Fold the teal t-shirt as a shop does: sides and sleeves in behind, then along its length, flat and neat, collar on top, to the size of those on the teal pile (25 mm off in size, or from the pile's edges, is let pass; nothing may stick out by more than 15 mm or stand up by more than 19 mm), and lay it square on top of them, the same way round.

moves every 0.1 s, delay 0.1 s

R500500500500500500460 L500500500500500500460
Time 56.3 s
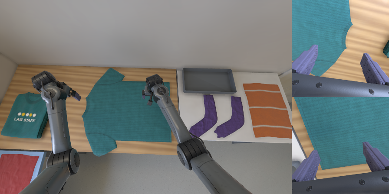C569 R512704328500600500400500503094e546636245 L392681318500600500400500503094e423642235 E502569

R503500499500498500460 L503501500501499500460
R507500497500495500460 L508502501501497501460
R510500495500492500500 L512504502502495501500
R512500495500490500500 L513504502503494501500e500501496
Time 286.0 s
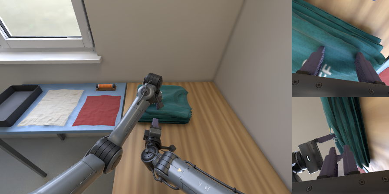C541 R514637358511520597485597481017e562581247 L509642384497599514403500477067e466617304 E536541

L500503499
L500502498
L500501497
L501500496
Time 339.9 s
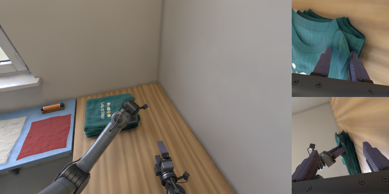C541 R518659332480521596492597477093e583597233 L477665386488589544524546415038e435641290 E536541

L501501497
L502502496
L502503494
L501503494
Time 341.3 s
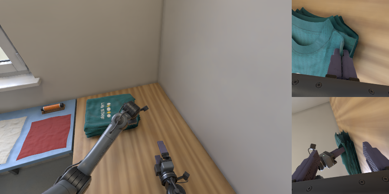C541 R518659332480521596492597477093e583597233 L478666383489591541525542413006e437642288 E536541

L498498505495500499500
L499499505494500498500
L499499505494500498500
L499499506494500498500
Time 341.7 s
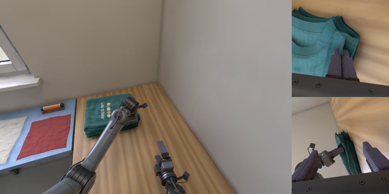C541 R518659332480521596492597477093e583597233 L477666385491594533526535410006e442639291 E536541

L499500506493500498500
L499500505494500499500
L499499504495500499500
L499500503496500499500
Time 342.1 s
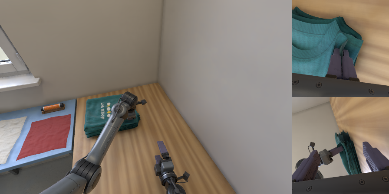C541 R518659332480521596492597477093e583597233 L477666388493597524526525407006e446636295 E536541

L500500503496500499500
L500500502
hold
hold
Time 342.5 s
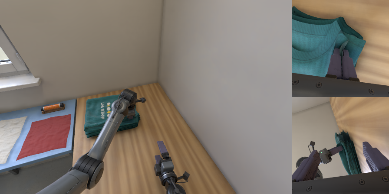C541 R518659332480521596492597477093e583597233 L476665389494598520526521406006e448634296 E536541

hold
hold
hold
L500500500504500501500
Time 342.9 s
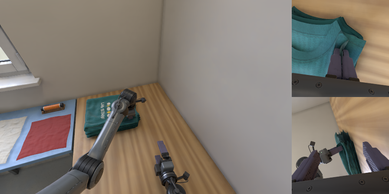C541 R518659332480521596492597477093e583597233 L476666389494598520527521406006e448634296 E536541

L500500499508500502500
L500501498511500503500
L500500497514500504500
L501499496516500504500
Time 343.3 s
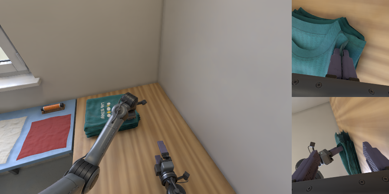C541 R518659332480521596492597477093e583597233 L477665388489593536525537411006e440639292 E536541

L501499496517500505500
L501499496518500505500
L501499496517500504500
L501500497515500504500
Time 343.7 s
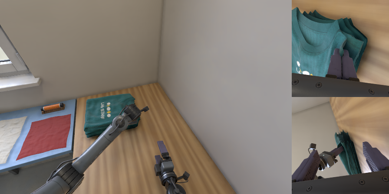C541 R518659332480521596492597477093e583597233 L477665386483579559522561424005e423639291 E536541

L501501498513500504500
L501501499511500503500e482486509
L500502501507501502500
L499502502504500501500
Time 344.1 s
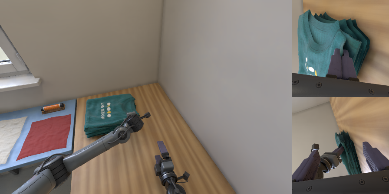C541 R518659332480521596492597477093e583597233 L477666385480568571518574435005e415633295 E536541

L498501505
L498500508500500500500
L499500508
L499501507
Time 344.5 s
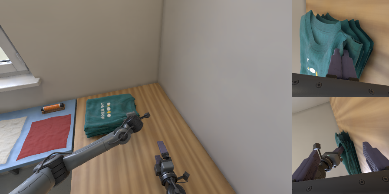C541 R518659332480521596492597477093e583597233 L477666388479567572518574436005e415633296 E536541

L498501506
L498500505
L499500504
hold
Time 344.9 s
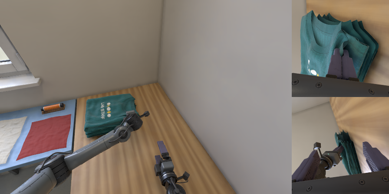C541 R518659332480521596492597477093e583597233 L476666390480567571518574436005e416633296 E536541

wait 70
L499500501500500500521
L499499501
L500498502498500499500
L500497503496500499500
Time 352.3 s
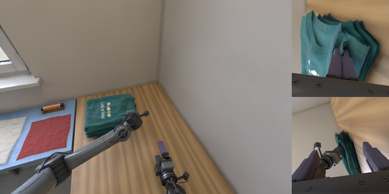C541 R518659332480521596492597477093e583597233 L476666391480567571518574435010e417634295 E536541

L499497504495500499500
L499497503494500498500
L500499502493500498500
L500501501492500498500
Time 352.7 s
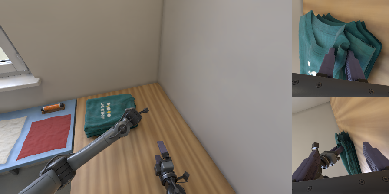C541 R518659332480521596492597477093e583597233 L475665392481574565520568429026e422637294 E536541

L500501501490500497500
L500501501488500496500
L499502501487500496500
L499502501486500496500
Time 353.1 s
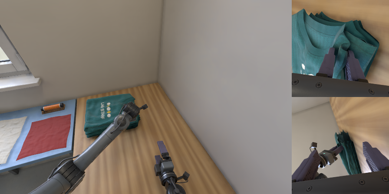C541 R518659332480521596492597477093e583597233 L475665393485584552523554419026e433639292 E536541

L500503501485500496500
L500502502484500496500
L500502501484500496500
L500502501485500496500
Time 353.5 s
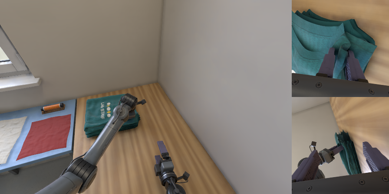C541 R518659332480521596492597477093e583597233 L475666393491595531526532409026e445634297 E536541

L500503500486500496500
L500502500488500497500
L500502501490500497500
L500501500492500498500
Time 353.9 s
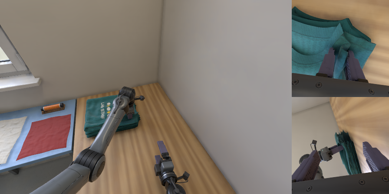C541 R518659332480521596492597477093e583597233 L475667393497599511527512404026e451627302 E536541

L500501500495500499500
hold
hold
hold
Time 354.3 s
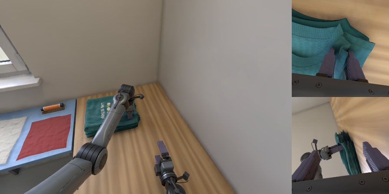C541 R518659332480521596492597477093e583597233 L475668393498600505527505404026e451624304 E536541

hold
L499499500503497501500
L499499500505494501500
L499500500506493502500
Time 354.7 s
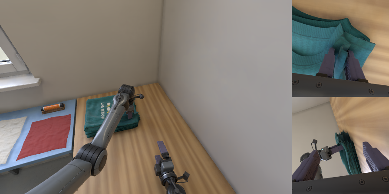C541 R518659332480521596492597477093e583597233 L475667393497600509531509405026e451626303 E536541

L499499501507492503500
L498498502509490503500
L498497502509490503500
L498499501505494502500
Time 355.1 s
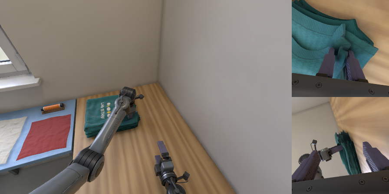C541 R518659332480521596492597477093e583597233 L474667394490598520543522412026e447630300 E536541

hold
hold
hold
L499498500504495503524
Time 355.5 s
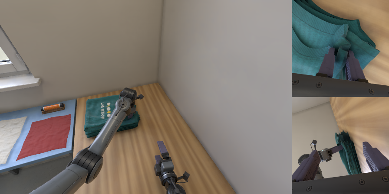C541 R518659332480521596492597477093e583597233 L474666394490597521544523414026e447630300 E536541

L498497500508490505500
L497497500509488506500
L497496500509488506500
L498496500509489506500
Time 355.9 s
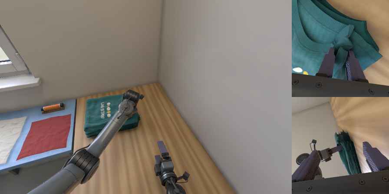C541 R518659332480521596492597477093e583597233 L473665394479593529554536424034e443631300 E536541

L498497500508489507500
L498497499507490506500
L499497499506491505500
L500498499505492505500
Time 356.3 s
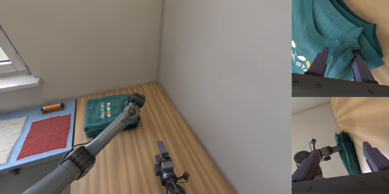C541 R518659332480521596492597477093e583597233 L472664394465587536561550438050e439629302 E536541

L500499499503494504500
L499500499500497500500
L499501500496499496500
L499503501493500493500
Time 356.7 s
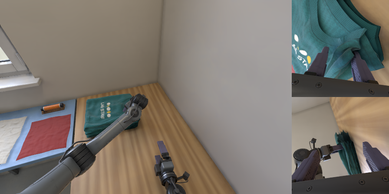C541 R518659332480521596492597477093e583597233 L472664393461586534565552444050e439627304 E536541

L500503501492500491500
L500503501491500489500
L499504501491500489500
L499504501490500489500
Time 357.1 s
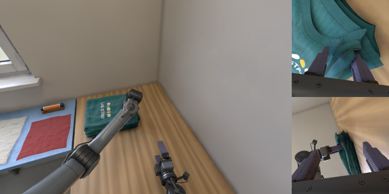C541 R518659332480521596492597477093e583597233 L471665394475594522571533438050e445627303 E536541

L499505500490500489500
L500504500491500489500
L500504500492500490500
L500503500493500492500
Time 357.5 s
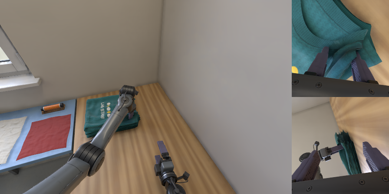C541 R518659332480521596492597477093e583597233 L471667394491599508575512435050e450624305 E536541

L500502500494500494500
hold
L500501500499500499500
hold
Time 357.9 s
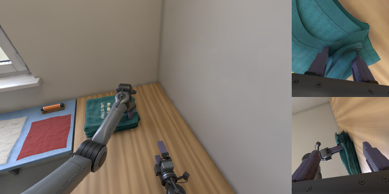C541 R518659332480521596492597477093e583597233 L471668394497600502575504434050e451622306 E536541

hold
L500499500498500497540
L500498499495500494540
L502497498494502493540
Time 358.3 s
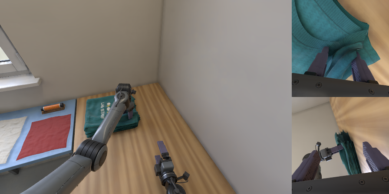C541 R518659332480521596492597477093e583597233 L471667394502600498575498434050e452620307 E536541

L504497496494504493540
L505497493494506494530
L505497492495507495500
L504498493497507497500
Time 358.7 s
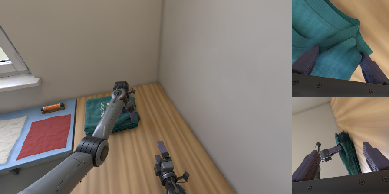C541 R518659332480521596492597477093e583597233 L473666392510599490570486430092e453618308 E536541

L502498494498506498500
L501499495499505499500
L500500497499505500500
hold
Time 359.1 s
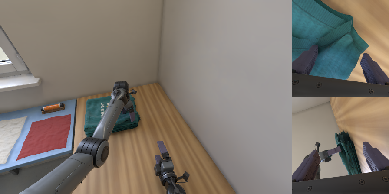C541 R518659332480521596492597477093e583597233 L474665389511599487563483424094e453618308 E536541

hold
hold
L500497499
L500493499
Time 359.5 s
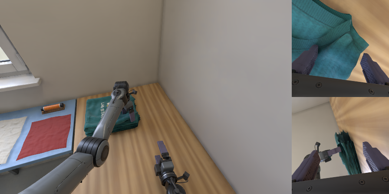C541 R518659332480521596492597477093e583597233 L474665389511598486562483423094e453618308 E536541

L500490500501500500500
L500489500501501500500
L500488500502502502500
L500486501504502503500
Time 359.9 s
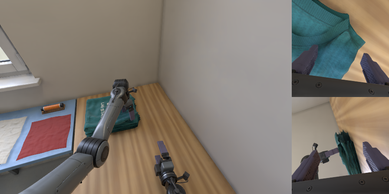C541 R518659332480521596492597477093e583597233 L474660389509599488561485422094e453619308 E536541

L500485501504503503500
L500485501504503503500
L500484503505503503500
L500485503506504504500
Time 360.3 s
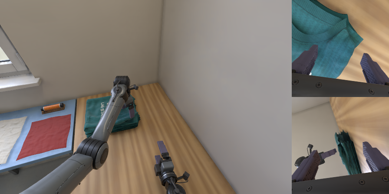C541 R518659332480521596492597477093e583597233 L474654390505600494559492419094e453620307 E536541

L500486505506504504500
L501486506506504504500
L501486508505504504500
L501488508505503503500
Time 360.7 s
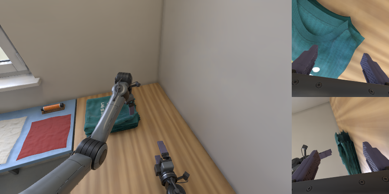C541 R518659332480521596492597477093e583597233 L474647393498600504553504415094e451619308 E536541

L502489508505503503500
L502490507504503503500
L502492507504502502500
L501494507503502502500
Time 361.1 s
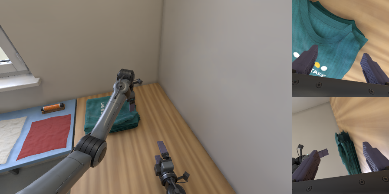C541 R518659332480521596492597477093e583597233 L475643396494599511549512414094e451618309 E536541

L500496504
hold
L500500500
hold
L501501499
L502501497500501500500
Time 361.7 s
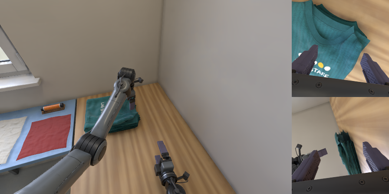C541 R518659332480521596492597477093e583597233 L475642397493599512548514413094e451617309 E536541

L503503496500502500500
L504505494500503500500
L505505492500504500500
L507505491500505500500
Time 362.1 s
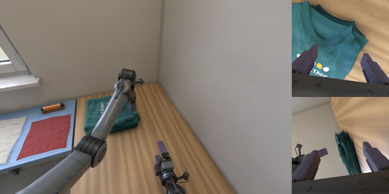C541 R518659332480521596492597477093e583597233 L476643395493599512546514412094e451619308 E536541

L507506492500505500500
L507506492500505500500
L506505492500505500500
L506506491500504500500
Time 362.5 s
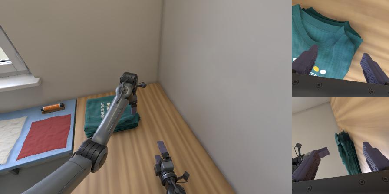C541 R518659332480521596492597477093e583597233 L479645391494599513538514408094e452623305 E536541

L506505492500503500500
L505504494500503500500
L504503495500503500500
L502502497
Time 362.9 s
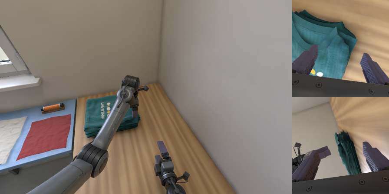C541 R518659332480521596492597477093e583597233 L482648388495599513533514407094e452626302 E536541

hold
hold
L499502500500500499460
L497505499499501499460
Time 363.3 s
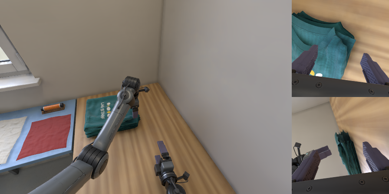C541 R518659332480521596492597477093e583597233 L482648387496599513532514406094e452627302 E536541

L496508498498501500460
L496509498498501500500
L495509498
L495509498499501499460
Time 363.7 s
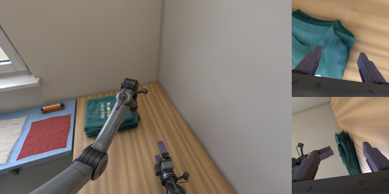C541 R518659332480521596492597477093e583597233 L480652386496599511531512406064e451628301 E536541

L495509498499501499460
L495509498498501500460
L496507499498501500470
L497507499499501500500
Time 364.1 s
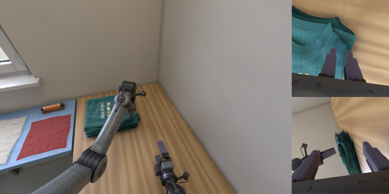C541 R518659332480521596492597477093e583597233 L478656386497600509529509405007e451629300 E536541

L499511499
L500516498
L500517498
L500517499
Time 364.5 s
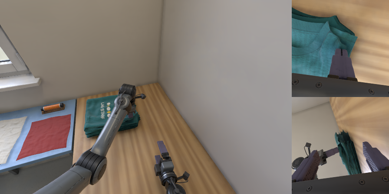C541 R518659332480521596492597477093e583597233 L478661385497600508529509405001e451631299 E536541

L500515499
L500513499
L500511499
L500509500
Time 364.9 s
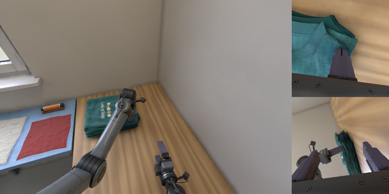C541 R518659332480521596492597477093e583597233 L478668385497600508529509405001e450633297 E536541

L500506500
L500504500
hold
hold
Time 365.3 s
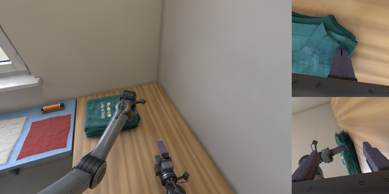C541 R518659332480521596492597477093e583597233 L478669385497600508529509405001e450633296 E536541

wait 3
L500497499
L500492499
L500488500
L500485501
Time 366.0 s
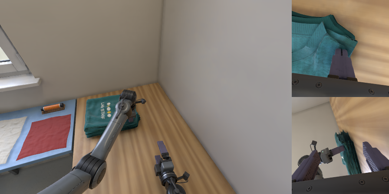C541 R518659332480521596492597477093e583597233 L478667384497600508529509405001e450633297 E536541

L500483501
L499482500
L493484498
L487487497
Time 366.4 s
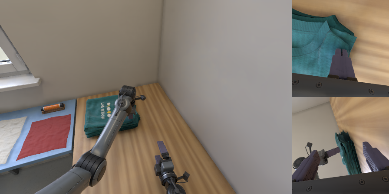C541 R518659332480521596492597477093e583597233 L477661385497600509529509405001e450632298 E536541

L483493496
L483497495
L489499497
hold
